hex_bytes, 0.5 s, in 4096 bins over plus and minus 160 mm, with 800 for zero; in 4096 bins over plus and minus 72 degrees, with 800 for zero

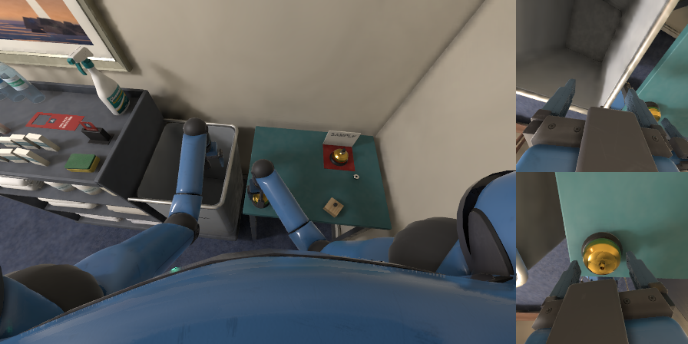R 15 817 328, 0 100 0, 99 0 12, 86. L -203 740 438, 0 100 0, 99 0 12, 94. Base. Camera 1668, 0 88 48, 100 0 0

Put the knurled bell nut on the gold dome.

84EA3360280480778816A800800800800800800000800800800
